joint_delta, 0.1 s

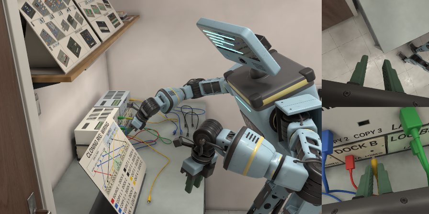R joints 76 59 -62 98 35 -63 61, 624 -414 54, 66 -19 -73, -29 -96 0, 10. L joints 104 76 -63 112 100 -92 -17, 450 373 224, 18 -23 -96, -80 -59 0, 29. Torso joints 441. Base. Camera 668 1359 900, -12 -92 -37, -99 15 -5

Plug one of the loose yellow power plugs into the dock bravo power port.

R507488501476499505487490 B500500500
